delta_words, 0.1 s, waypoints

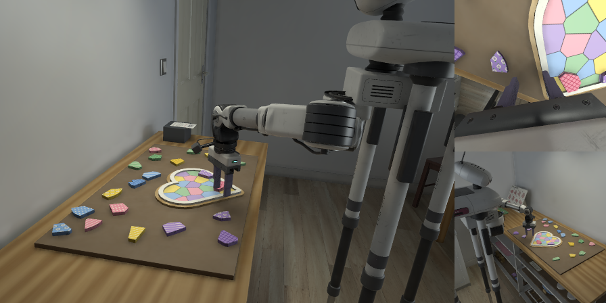R 14 439 915, 0 100 0, -53 0 85, 49. Base. Camera 1332, 2 33 94, 100 -7 0

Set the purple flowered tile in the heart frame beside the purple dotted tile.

R right 5 down 27 near 77 cw 15 B500500500
